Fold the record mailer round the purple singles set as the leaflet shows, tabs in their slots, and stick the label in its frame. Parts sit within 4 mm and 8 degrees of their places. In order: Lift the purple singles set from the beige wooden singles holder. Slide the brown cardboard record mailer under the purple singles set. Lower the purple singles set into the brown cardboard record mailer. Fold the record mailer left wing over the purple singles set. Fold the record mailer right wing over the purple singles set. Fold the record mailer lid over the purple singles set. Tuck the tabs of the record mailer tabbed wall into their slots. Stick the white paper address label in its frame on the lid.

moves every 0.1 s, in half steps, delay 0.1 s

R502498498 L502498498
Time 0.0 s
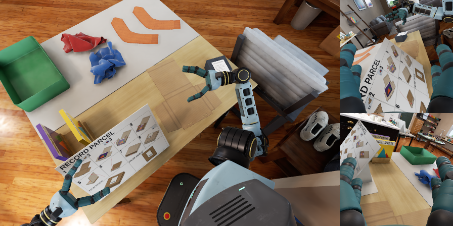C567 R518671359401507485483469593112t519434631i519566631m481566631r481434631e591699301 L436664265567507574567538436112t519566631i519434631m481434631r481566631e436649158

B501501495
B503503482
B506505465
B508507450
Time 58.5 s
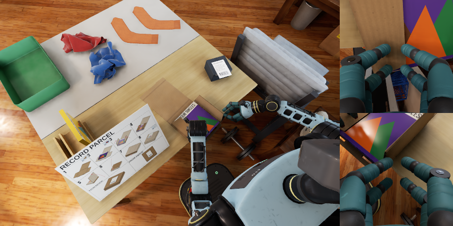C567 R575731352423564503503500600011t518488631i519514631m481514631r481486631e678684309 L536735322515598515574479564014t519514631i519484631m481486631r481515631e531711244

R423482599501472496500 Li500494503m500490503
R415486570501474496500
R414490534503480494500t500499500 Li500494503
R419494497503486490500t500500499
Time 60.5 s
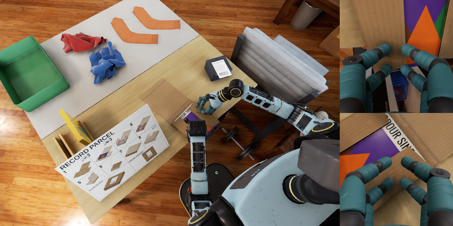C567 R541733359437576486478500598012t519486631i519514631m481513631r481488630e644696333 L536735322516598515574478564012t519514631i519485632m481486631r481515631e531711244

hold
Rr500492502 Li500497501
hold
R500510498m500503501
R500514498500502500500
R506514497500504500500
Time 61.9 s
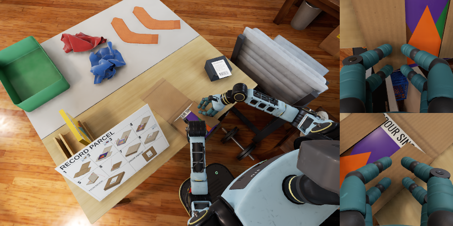C567 R544733357435576494489498599012t519486631i519515631m481517632r481484632e649697330 L536735322516598515574478564011t519514631i519486631m481487631r481515631e531711244

Rm500497499r500497501
Rm500496499 Lm500487504
R508516499497502496500m500495499r500497501 Li500496503
Lm500486504
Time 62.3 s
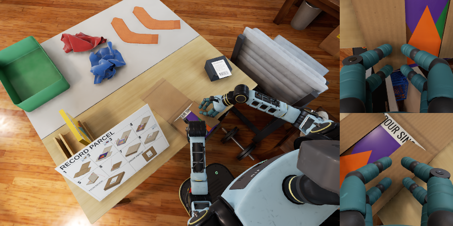C567 R545733357435576495491499600012t519486631i519515631m481517632r481484632e651696329 L536735322516598515574478564011t519514631i519486631m481487630r481515631e531711244

Rm500494499
Rm500494498r500498500
R504514499m500493498 L506514503498500498500t500507501i500488502m500478503r500506500
R496512501r500499500 L514512510496498501500t500507500i500486501m500477502e497498506
R492510501m500493498 L518512514496496503500t500511500i500480501m500471501r500511500e492496513
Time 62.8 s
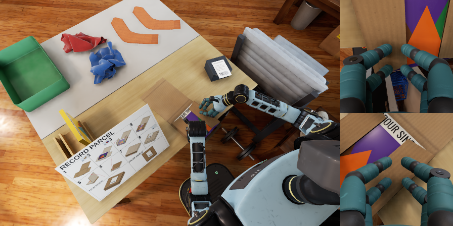C567 R545733357435576496492499600012t519486631i519515631m481516632r481484631e651697329 L536735322516598515574478564013t519515631i519486631m481486631r481515631e531711244

L518512516495494505500t500509500i500480501m500471500r500509500e490496516
Rr500501501 L520512513495494505500t500509500i500480500m500472499r500510500e490496516
Rm500499500r500501501 L521512509494494503500t500509500i500479499m500471498r500510500e494498513
Rm500503501r500502501 L519512503496496503500i500482499m500474498e487498508
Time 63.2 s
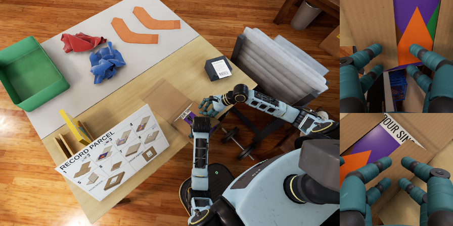C567 R545733357436576495492500600012t519486631i519514631m481510630r481484631e649697329 L539734325513598512572482567041t519527631i519470631m481469631r481526632e530710248

Rm500504502 Li500486499m500480498e472500502
Rm500504501 Lt500505500i500487499m500483498r500506500e459500498
Rr500503501 L506512497500496498500t500507500i500488498m500484497r500508499
Rr500503500 L512512500498494500500i500491499m500489498
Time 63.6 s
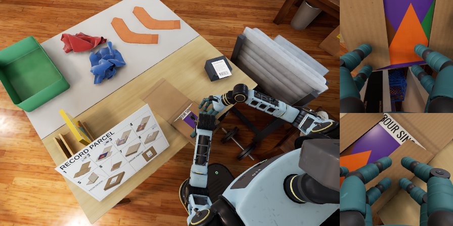C567 R545733357436577495492500600012t519486631i519514631m481512631r481484631e649697329 L542734326510599510572486568062t519534631i519456630m481452629r481533632e526709250

R498510500m500503501 L521510503498494500500t500511500i500487499m500486498r500511500
L525506505498494500500m500492500
Rm500503501r500502500 L521506505i500493501m500508503e493498509
Li500498501m500515504e469496508
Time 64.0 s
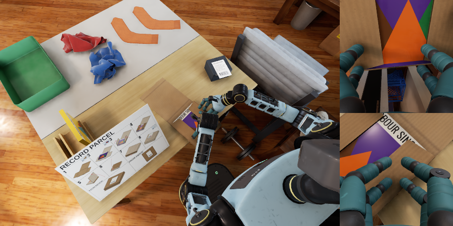C567 R544733357436577495492500600012t519486631i519514631m481513631r481485631e649697329 L544735327508599509570488571085t519545631i519444629m481437627r481544631e526708252

Rr500503500 L506506501502498498500t500507500i500496501m500509503r500508500e461496507
Rm500503501 L510506503500496498500i500498501m500508503e483496506
L519506505502494502500t500509500i500494501m500503503r500510500e506500503
Rm500503501 L525508505507494509500t500509500i500493500m500501503r500509499
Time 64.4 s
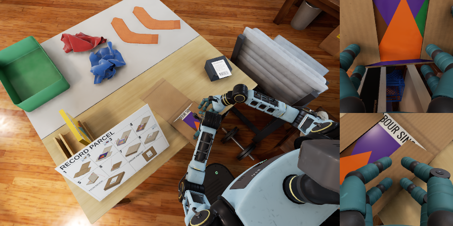C567 R544733357436577495492500600012t519486631i519514631m481513631r481486631e649697329 L546735327507599508569489572096t519551631i519439630m481441629r481551632e522707255

L527510502514496516500
Rm500504501 L522512501517496524500i500498501m500504503e522508481
L516512498518496528500i500502501m500500501e525508478
L512516496516498530500i500505502m500501500e522506481
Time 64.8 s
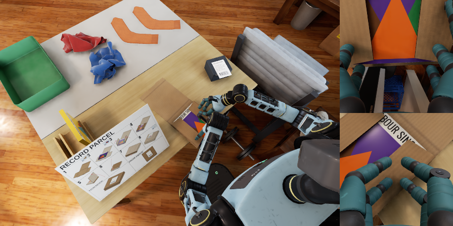C567 R544733357436577495492500600012t519486631i519514631m481513631r481486631e649697329 L550736328498599513568492573112t519560631i519431629m481439631r481559631e524708255

L507514495516498530500i500507502r500501500e510504486
L506514497516498530500i500508502m500499499
R499502508t500492500i500507500m500512502r500494500 L504514497514500528500i500509502
R502478530500500502500t500480499i500519499m500527500r500479499 L504510497511500519500i500510503
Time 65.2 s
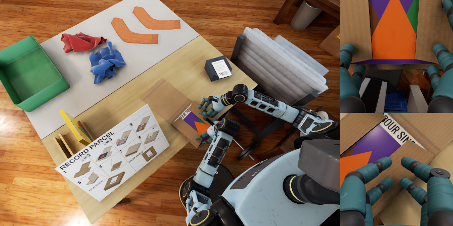C567 R544733357436577495492500600012t519486631i519514631m481514631r481486631e649697329 L551738328480596521567498574111t519560631i519433630m481441632r481560631e527708253

R501458552501502508500t500472500i500528500m500540498r500465498 Li500510503
R498462571501504520500m500529498r500474499 Lt499499500i500509502
R491482580500506530500m500511499r500486500 Li500509502
R485504585499506536500m500498500r500497500 Li500509502
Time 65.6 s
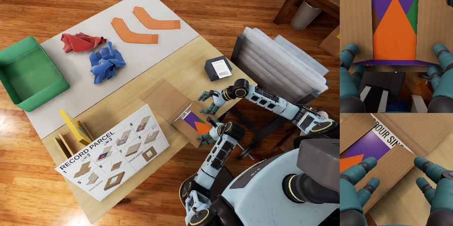C567 R544728364433574495493500600060t519461632i519537632m481545631r481460631e649695332 L551738328472593526567499574107t519561631i519437631m481440631r481560631e527709252

R482514587500508540500 Li500509502
R480518588500508540500 Li500509502
R480520588500510542500 Lt499498501
R480520588500510542500 Li500509503
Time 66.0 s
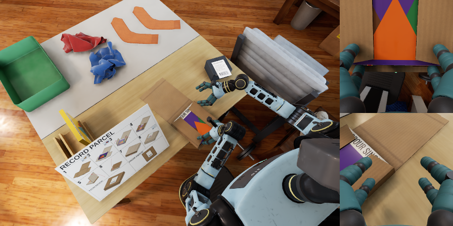C567 R541729378419558496496500600070t519457631i519543631m481544631r481457631e645698331 L551738328472593526567500574106t519561631i519439631m481440631r481560631e527709252

R483520579499510538500
R487512552500506526500
R493508525 Li500509502
hold
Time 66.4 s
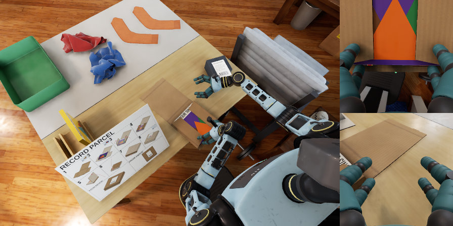C567 R538732391408539499500501600070t519457631i519543631m481544631r481457631e634700331 L551738328472593526567500574105t519560631i519439631m481440631r481560631e527709252

R498500500
R498500498502502500500 Li500509502
Lt499498500
R500500498
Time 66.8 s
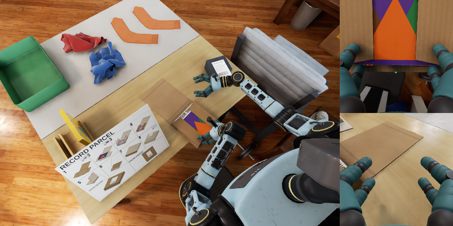C567 R537732392407537500500500600070t519457631i519543631m481544631r481457631e633700331 L551738328472593526567500574105t519561631i519440631m481440631r481560631e527709252

hold
R496498501510500501500 L500510498503502504500t499497501i500510502
R490498503524498501500 L499512496507502507500e502506486
R487496506536496501500 L501514494512502511500r500500501e507508477
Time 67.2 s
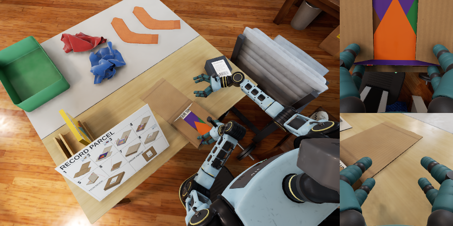C567 R537732393407537501501499600070t519457631i519543631m481544631r481457631e633700331 L551738328471592526567500574105t519561631i519440631m481440631r481560631e527708252

R485496508544496500500 L501514492514502512500e508510473
R485496508546496500500 L503516492516502514500e508508471
R483498508546498500500 L503516494516500514500e508508471
R483498508547498502500 L503518494516500512500e508508471
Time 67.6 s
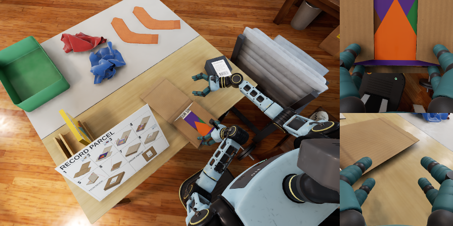C567 R535732394407536508499476597070t519457631i519543631m481544631r481457631e632701330 L551739327465588533567499574104t519561631i519441631m481440631r481561631e528710249

R483498508547498502500 L503518494516502512500t499496501r500499500e508506471
R483498508547496502500 L501518494516502512500e508506471
R485498508544496500500 L501518496516502512500e508506473
R483498508544496500500 L501516496512500511500i500509503e507504479
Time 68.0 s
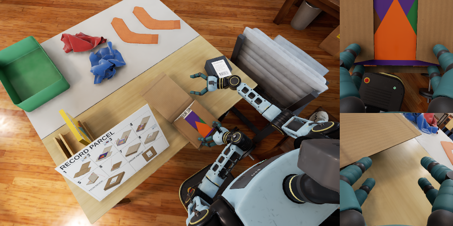C567 R533731396407533514497454589070t519457631i519543631m481544631r481457631e630703328 L552740327459582540567498574104t519561631i519440631m481440631r481560631e530711245

R483498508546498500500
R483498508547498502500 Lt499496502
R483500508547498502500 L498510500500502500500
R483498508545496502500 Lt499495502i500508502
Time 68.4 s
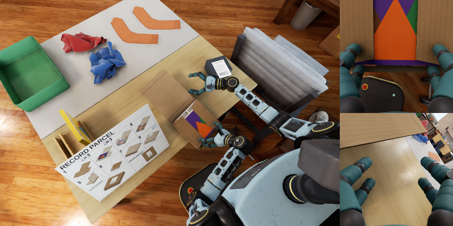C567 R530731398406527521496430571070t519457631i519543631m481544631r481457631e627704326 L552740326454576545567496574104t519561631i519440631m481440631r481560631e531711242

R483498510544496500500 L496510501
R483498510546498500500
R483498510546498500500
R483500508547498502500 Lt499495501
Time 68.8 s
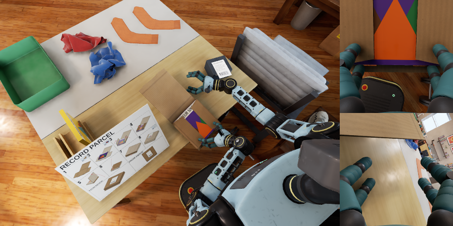C567 R527730399405520525495414550070t519457631i519543631m481544631r481457631e623705325 L552740326454576546568496574104t519561631i519440631m481440631r481560631e531711242

R483498510545496502500
R487500508535498501500
R490500503
R496500501510500499500
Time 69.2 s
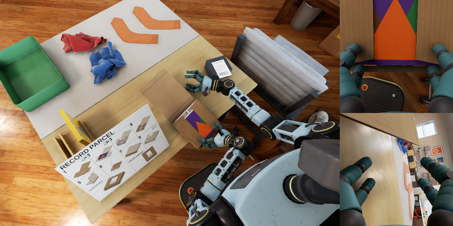C567 R525730401405513527495404527070t519457631i519543631m481544631r481457631e617705324 L552741326454576546567496574104t519561631i519440631m481440631r481560631e531711242

hold
hold
hold
Lt499494501i500507501
Lr500500499
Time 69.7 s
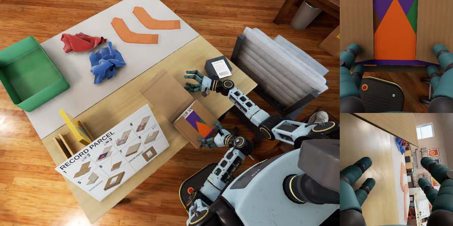C567 R524730401405512528495403523070t519457631i519543631m481544631r481457631e617705324 L552741326454576546567496574104t519561631i519440631m481440631r481560631e531711242

R496502499
hold
hold
hold
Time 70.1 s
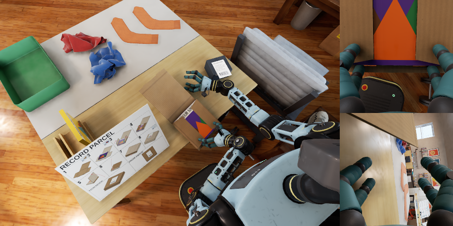C567 R524730401405512528495403523070t519457631i519543631m481544631r481457631e616705324 L552741326454576546568496574104t519560631i519440631m481440631r481560631e531711242

Lr500500501
Li500508502e489500506
Le478498515
R496500499 Lt499494502e473498522
R487500494 L496508501498500498500i500508503
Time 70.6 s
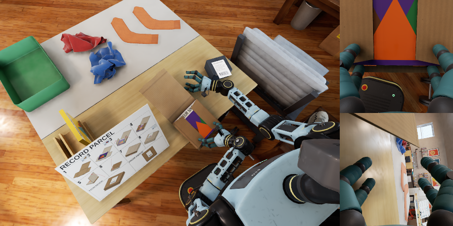C567 R524730401405512528495403523070t519457631i519543631m481544631r481457631e616705324 L552741326454576546568496574104t519560631i519440631m481440631r481560631e529711243

R474500487 L496506501495500497500
R465500483
R461500479 L496506501493500495500
R459498477 Lr500501499
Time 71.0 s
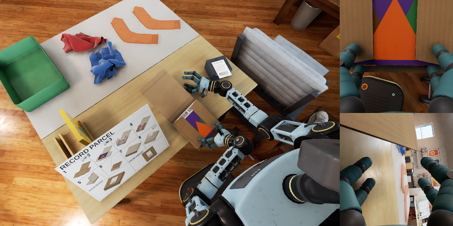C567 R521730400405512528495403523070t519457631i519543631m481544631r481457631e615705323 L552740327455577545567496574104t518560631i519439631m481440631r481560631e527711245

R461498479 L494506501493500495500
R472500484 L494506501491500493500
R484500490 L494502503486500488500
R494500497 L492500503482502484500
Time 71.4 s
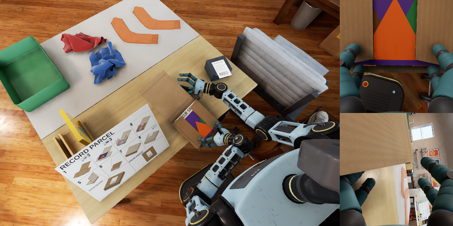C567 R515730397405512528495403523070t519457631i519543631m481544631r481457631e611705322 L552740327457579543567497574104t518560631i519440631m481440631r481560631e528711246

L493500505477502481500e502494516
L493500505477500481500i500509502
L492500503479500483500
L492500503482500484500t500495502e500496518
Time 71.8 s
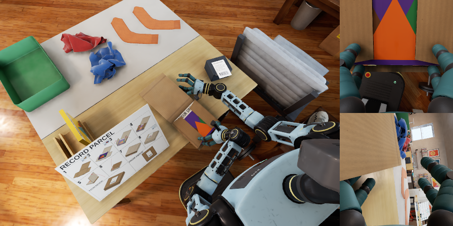C567 R514730396405512528495403523070t519457631i519543631m481544631r481457631e611704322 L552739327465587534567498574103t518560631i519440632m481440631r481560631e529710248

L492502503484502488500i500507501r500500501e495494519
R503500504500504500500t500500499 L491502505489504491500e494496515
R507498509500508500500 L486504504492506497500i500504501e499498504
R512498512500510500500 L484506504496508499500t501496501e502500498
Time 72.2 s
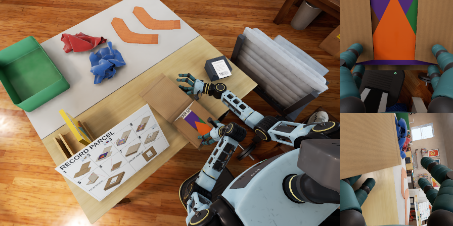C567 R514730397405512528495403523070t519457631i519543631m481544631r481457631e611704322 L551738328472592527568499573099t518559632i519444632m481440631r481561631e528709250

R514500514500510500500 L484506504496510501500i500502501e503502494
R514500514500510500500 L484508504498510502500i500501500e505502491
R514500514500510500500 L482508504498510502500e505504489
R514498516500512500500 L482508504498512500500i500500499e505504489
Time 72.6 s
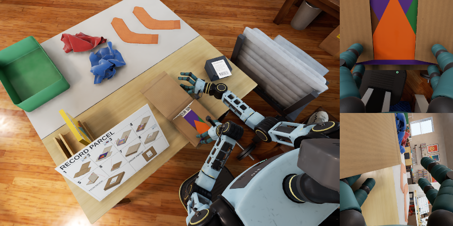C567 R516730399406512533496403523070t519457630i519543631m481544631r481457631e612705321 L550738329474593527571499570099t519559632i519444632m481440631r481561631e529709250

R514498514498512500500t499501500 L482508504498510500500t500497500i500499500e505504489
R510498511t499501501 L486508502498508500500
R507500505 Li500498500m500501500
Lt500498500
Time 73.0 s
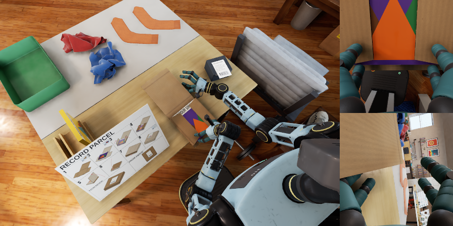C567 R519730402409511539498403524070t518457631i519543631m481544631r481457631e612706320 L548738330475593529576500565100t519559631i519443631m481439631r481561632e529710248

Li500498500
Rt501502500 Lt500498501i500497500
Lt500498501
Li500497500
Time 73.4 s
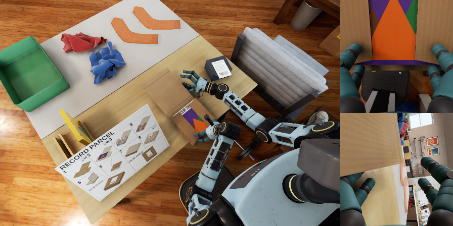C567 R519730402409512539498403524070t518456631i519543631m481544631r481457631e612706320 L547738330475593528576500565101t519559631i519442631m481440631r481561632e529710248

Lt500498501
hold
B501500500
Lt500499501 B504501500
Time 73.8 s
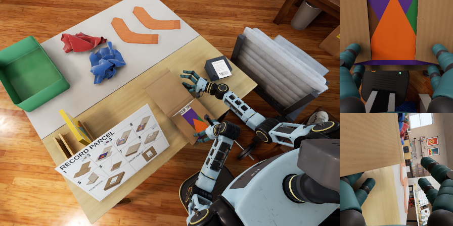C567 R519730402409512540498403524070t519457631i519543631m481544631r481457631e612706320 L547738330476593529576500565103t519559631i519440631m481440631r481561632e529710248

B506501500
B508501500
B508501500
Rt500501500 Li500499499 B507501500
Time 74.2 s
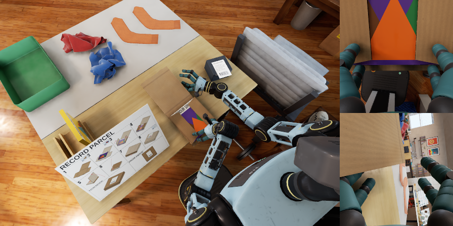C567 R517730404409512539498403524070t519457631i519543631m481544631r481457631e611706322 L546738331476593529576500565104t519560632i519439631m481440631r481561632e528710250

B505501500
Lt499499500
Li500501500
Lt499498500
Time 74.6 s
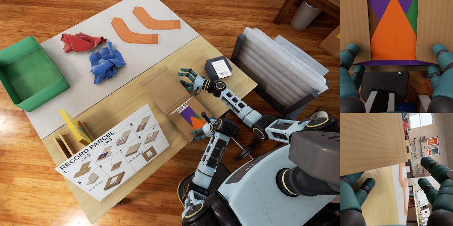C567 R516730406409512539498403524070t519457631i519543631m481544631r481457631e609706323 L544738333476593529576499565105t519560631i519439630m481440631r481561632e526710251

hold
hold
R500498498500500500500 L498502498493500493500i500501501
L496504501486500488500e493494519
L494508501479500483500i500502501e482492529
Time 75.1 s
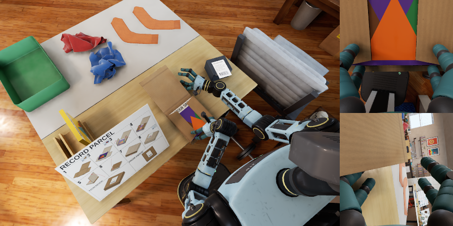C567 R516730406409511539498403524070t519457631i519543631m481544631r481457631e609706323 L544738333476593529576499565105t519560631i519439630m481440631r481561632e526710252

L492512501477502481500e472490534
L490516501477502481500e470488532
R496502503t499496500i500505499m500504500r500495500 L490518501479502483500i500503502e470490528
R482508517496502501500t499495500 L490520499484500486500i500504502e476492517
